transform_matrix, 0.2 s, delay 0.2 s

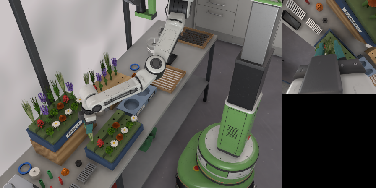R 510 642 993, 12 16 -98, 82 -57 1, 35. Base. Camera -285 1319 2192, 40 -59 -70, -85 -52 -5
matrix: 0.556 0.822 0.121 0.510 0.807 -0.569 0.157 0.642 0.198 0.010 -0.980 0.993; gripper: 0.035
base: 0.000 0.000 0.000

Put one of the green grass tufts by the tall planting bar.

matrix: 0.557 0.822 0.116 0.510 0.809 -0.569 0.145 0.642 0.186 0.013 -0.983 0.990; gripper: 0.048
